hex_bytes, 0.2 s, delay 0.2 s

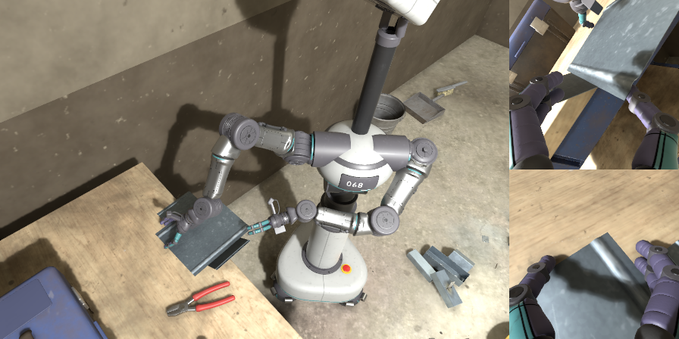R -249 933 545, -76 64 -12, -22 -8 97, 64, tips 0 -38 96, 8 38 97, -8 38 97. L -6 926 559, -95 14 -28, -6 80 60, 48, tips 0 30 97, 8 -29 97, -8 -29 97. Camera 945, 1 76 65, 100 -1 0

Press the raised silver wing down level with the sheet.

7BD8067B28008008003DE8007F180A8008008008008008007EF7F77FB8008008006A4800800800800800800800800800
